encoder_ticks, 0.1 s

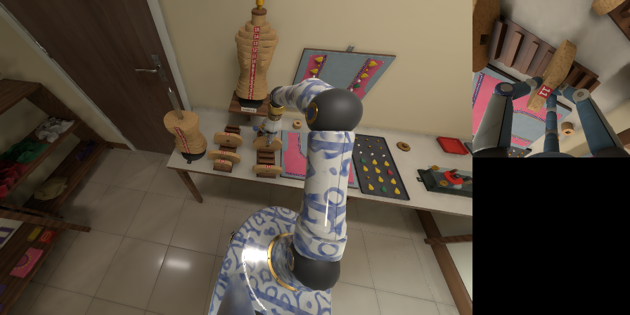R joints -16 41 7 86 -6 53 10, 553 190 105, 1 0 -100, 97 26 1, 13, tips 0 -24 147, 2 7 145, -11 7 143. Torso joints 492. Base. Camera 6 174 743, 50 18 -85, 33 -94 0
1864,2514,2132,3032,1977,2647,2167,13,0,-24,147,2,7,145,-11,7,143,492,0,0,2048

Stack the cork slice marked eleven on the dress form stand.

1864,2514,2132,3032,1976,2647,2167,11,0,3,132,-21,-12,121,10,-6,128,492,0,0,2048
